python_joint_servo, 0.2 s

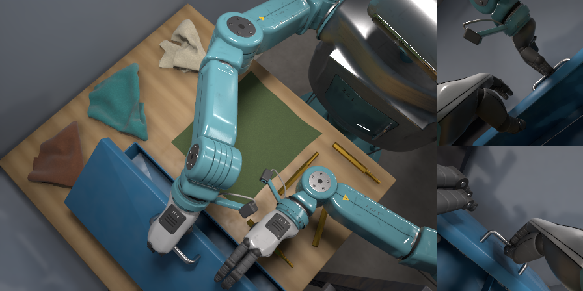R joints 131 9 -90 48 -104 74 -139, 749 -88 1061, 12 0 -99, 99 0 12, 0, tips 15 49 121, 17 56 124, 5 50 124. L joints 121 19 -97 100 6 -81 96, 711 26 1069, 85 0 -52, -52 0 -85, 60, tips 15 -10 125, 21 -84 126, 4 -84 125. Torso joints 137. Base. Camera 715 -6 1773, -21 -20 -96, -70 72 1
right.servo_j([2.279, 0.150, -1.570, 0.835, -1.807, 1.292, -2.420])
right.gripper.move(0.000)
right.move_thumb(0.015, 0.049, 0.121)
right.move_index(0.017, 0.056, 0.124)
right.move_middle(0.005, 0.050, 0.124)
left.servo_j([2.115, 0.326, -1.694, 1.750, 0.100, -1.412, 1.676])
left.gripper.move(0.060)
left.move_thumb(0.015, -0.010, 0.125)
left.move_index(0.021, -0.084, 0.126)
left.move_middle(0.004, -0.084, 0.125)
torso.move(0.137)
base.move(0.000, 0.000, 0.000)

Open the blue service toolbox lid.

right.servo_j([2.284, 0.154, -1.570, 0.844, -1.808, 1.295, -2.415])
right.move_thumb(0.020, 0.073, 0.107)
right.move_index(0.020, 0.036, 0.115)
right.move_middle(0.005, 0.043, 0.119)
left.servo_j([2.095, 0.321, -1.699, 1.715, 0.078, -1.381, 1.683])
